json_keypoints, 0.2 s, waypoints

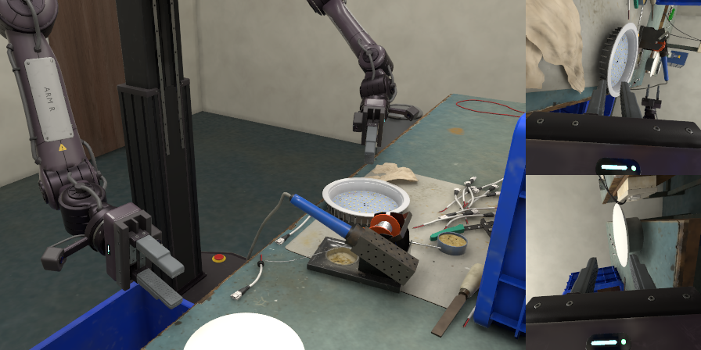R 463 -545 81, 98 -13 -17, -17 3 -98, 45. L 491 43 69, 30 -83 -47, 16 -44 88, 19. Camera 853 -907 471, -51 75 -41, 83 56 -1
{"right": {"points": [346.3, -529.6, 101.7, 469.0, -546.4, 112.7, 457.8, -544.6, 48.8]}, "left": {"points": [454.9, 142.2, 124.8, 494.1, 33.9, 86.0, 487.7, 51.2, 51.2]}}

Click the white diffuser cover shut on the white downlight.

{"right": {"points": [387.8, -537.8, 81.7, 510.5, -554.5, 92.7, 499.3, -552.8, 28.8]}, "left": {"points": [464.8, 118.6, 99.9, 503.9, 10.3, 61.0, 497.5, 27.6, 26.2]}}
